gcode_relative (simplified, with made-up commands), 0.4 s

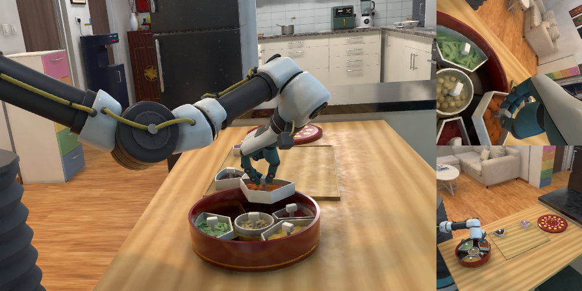R 537 -396 872, 33 10 -94, -24 97 2, 7, tips 15 35 124, 24 57 126, 7 57 125, -10 43 56, -22 42 51. Base. Camera -219 -863 1215, 76 58 -28, 59 -80 -8

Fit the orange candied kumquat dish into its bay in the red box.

G91 G1 X0.5 Y-0.2 Z-33.0 A0.0 B0.0 C0.0 S0.0
